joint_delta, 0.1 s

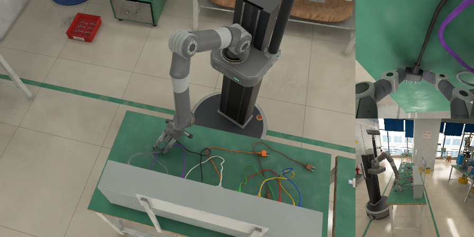R joints 14 53 19 116 -92 43 54, 534 -76 813, 7 -36 -93, 99 16 1, 29, tips 0 -28 175, 30 113 166, 0 24 177, -30 113 166. Torso joints 843. Base. Camera 1091 554 2471, -35 -35 -87, -64 77 -5

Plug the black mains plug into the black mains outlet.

R519462523516530517458485t500524491i500492505m500463483r500492505 B500500500
